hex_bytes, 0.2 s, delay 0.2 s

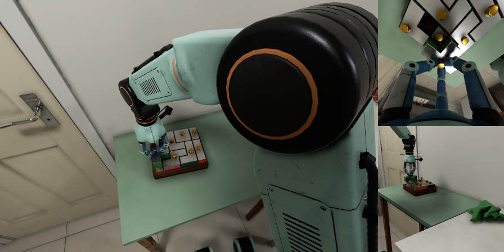R -118 520 340, 0 100 -2, 41 -2 -91, 8, tips 0 -12 146, 11 7 146, -10 7 146. Base. Camera 638, 0 76 65, 100 0 0

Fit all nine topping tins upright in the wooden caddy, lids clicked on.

8017FD8A3800800800C91800800800800800800800800800800800800
